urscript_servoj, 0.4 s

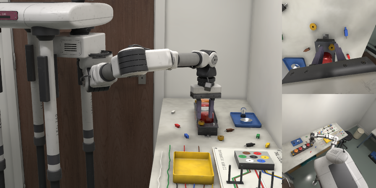R joints 51 108 -88 115 -72 85 126, 673 65 943, 0 -1 -100, -89 -46 0, 36. Torso joints 595. Base. Camera 906 -1405 1389, -31 92 -24, 95 32 0
servoj([0.8816, 1.8904, -1.5300, 2.0028, -1.2632, 1.4805, 2.2045])
rq_move(172)
set_torso([0.595])
set_base([0.000, 0.000, 0.0000])

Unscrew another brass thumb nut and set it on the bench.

servoj([0.8796, 1.9265, -1.5643, 2.0505, -1.2491, 1.4213, 2.6173])
set_base([0.000, 0.000, 0.0001])
